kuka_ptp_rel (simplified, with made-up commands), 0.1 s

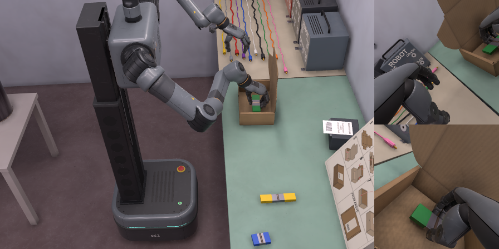R joints 47 31 -76 100 16 -77 88, 545 15 831, -1 0 -100, 100 -4 -1, 29, tips 17 21 124, 25 66 125, 6 66 124, -14 66 121. L joints 1 100 -33 137 31 -36 68, 470 288 936, 4 -1 -100, -98 17 -4, 61, tips 17 -8 123, 27 -85 125, 6 -86 125, -16 -86 121. Torso joints 683. Base. Camera 350 -1508 2181, -6 72 -69, 100 2 -7

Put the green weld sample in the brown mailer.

R: PTP_REL {A1 -0.11, A2 0.01, A3 -0.05, A4 -0.13, A5 -0.10, A6 0.18, A7 0.02}
R: GRIP(14.4)
R: SET_thumb({thumb_x -2.0, thumb_y -20.0, thumb_z 8.0})
R: SET_index({index_x 1.0, index_y 12.0, index_z 4.0})
R: SET_middle({middle_x 0.0, middle_y 6.0, middle_z 2.0})
R: SET_ring({ring_x 0.0, ring_y 3.0, ring_z 1.0})
L: PTP_REL {A1 0.17, A2 -0.10, A3 -0.05, A4 0.02, A5 0.15, A6 -0.16, A7 -0.14}
L: GRIP(60.4)
